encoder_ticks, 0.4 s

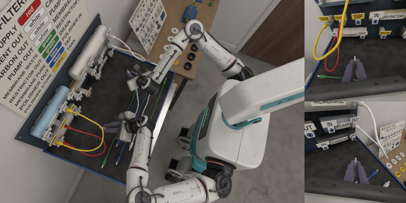R joints 111 15 -114 100 68 -92 -57, 560 -145 74, 56 -44 -70, -62 -78 0, 12. L joints 115 34 -120 120 54 -74 -73, 550 171 63, 69 15 -71, 22 -98 0, 12. Torso joints 392. Base. Camera 343 349 1030, 5 -38 -92, -93 -36 10
3307,2217,751,3185,2822,996,1395,12,3355,2432,681,3412,2661,1201,1223,12,392,0,0,2048

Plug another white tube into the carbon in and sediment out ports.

3329,2287,756,3271,2754,1109,1259,0,3366,2448,686,3399,2666,1248,1156,0,392,0,0,2048
